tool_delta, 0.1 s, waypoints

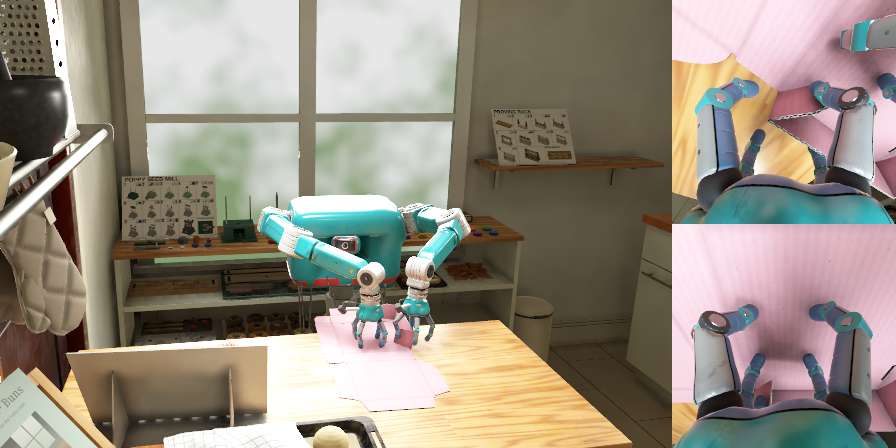R 119 876 1818, 0 100 0, 60 0 80, 74, tips 0 -44 123, 43 0 123, 0 44 123, -43 0 123. L 251 852 1798, -6 99 -9, -100 -6 -1, 73, tips 0 43 123, 43 0 123, 0 -43 124, -43 0 123. Base. Camera 891, 0 27 96, 100 -2 0

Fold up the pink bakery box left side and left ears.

R500502510500499500498t500500500i501500501m500499500r496500501 L461485499494506445499t500500499i500500500m500500500r500500500 B499500500
